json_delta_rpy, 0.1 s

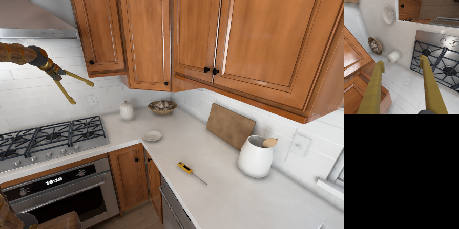R 365 524 417, 48 43 -77, -80 -15 -58, 140. Camera 407 -644 723, 43 80 -42, 88 -48 -1

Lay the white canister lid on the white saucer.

{"arm": {"position": {"x": 24.1, "y": 0.5, "z": -3.0}, "rotation": {"roll": -1.9, "pitch": -3.3, "yaw": 1.4}}}
